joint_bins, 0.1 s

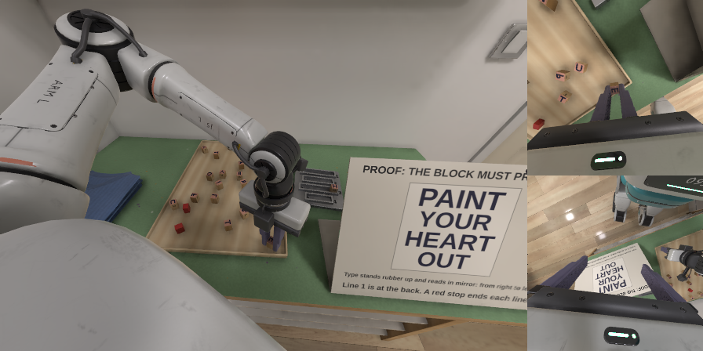R joints 155 31 -114 94 -36 101 -123, 343 -146 377, 0 0 -100, 0 100 0, 128. L joints 116 40 -120 131 -83 67 87, 328 150 46, 1 0 -100, 5 -100 0, 19. Torso joints 290. Base. Head 34 43. Camera 139 46 465, 61 41 -68, 56 -83 0

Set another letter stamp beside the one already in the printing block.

128 128 128 128 128 128 128 255 132 130 132 127 134 132 123 0 128 128 128 128 128 128
